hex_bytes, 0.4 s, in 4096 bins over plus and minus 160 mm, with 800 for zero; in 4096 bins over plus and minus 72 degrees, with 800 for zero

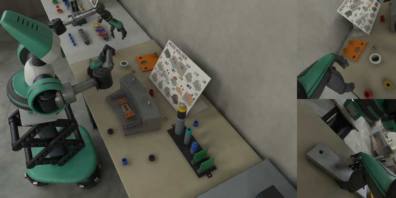R -367 1152 1282, -8 98 17, -91 0 -41, 49, tips 15 16 124, 21 80 125, 4 80 125, -13 80 122, -27 86 110. L -221 997 1512, 0 100 0, -99 0 16, 53, tips 15 -13 125, 24 -81 126, 7 -81 126, -10 -40 66, -21 -39 59. Base. Camera 1168, 0 74 67, 100 1 0

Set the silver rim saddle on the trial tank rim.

7CF7F670F800800800A58800800800800800800800800800800800800800800800800800800800800800723800800800800800800800800800800800800800800800800800800
